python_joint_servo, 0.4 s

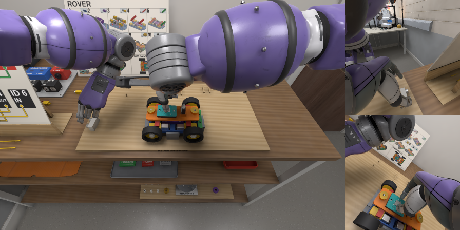R joints 126 21 -101 114 55 -83 99, 499 18 922, 0 0 -100, 100 -1 0, 7, tips 15 31 124, 15 62 125, 6 44 74, -10 40 66. L joints 126 22 -123 67 108 -112 -136, 503 264 887, 5 50 -86, 100 -9 0, 37, tips 15 -11 124, 15 -82 125, 6 -43 75, -10 -40 66. Torso joints 380. Base. Head 0 50. Camera 179 0 1255, 64 0 -77, 0 -100 0
right.servo_j([2.207, 0.371, -1.771, 1.990, 0.952, -1.451, 1.724])
right.gripper.move(0.007)
right.move_thumb(0.015, 0.031, 0.124)
right.move_index(0.015, 0.062, 0.125)
right.move_middle(0.006, 0.044, 0.074)
right.move_ring(-0.010, 0.040, 0.066)
left.servo_j([2.207, 0.393, -2.138, 1.171, 1.893, -1.948, -2.374])
left.gripper.move(0.037)
left.move_thumb(0.015, -0.011, 0.124)
left.move_index(0.015, -0.082, 0.125)
left.move_middle(0.006, -0.043, 0.075)
left.move_ring(-0.010, -0.040, 0.066)
torso.move(0.380)
base.move(0.000, 0.000, 0.000)
head.move(0.001, 0.874)

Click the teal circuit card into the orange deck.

right.servo_j([2.198, 0.370, -1.776, 1.988, 0.942, -1.447, 1.727])
left.move_thumb(0.015, -0.010, 0.124)
left.move_ring(-0.010, -0.041, 0.067)
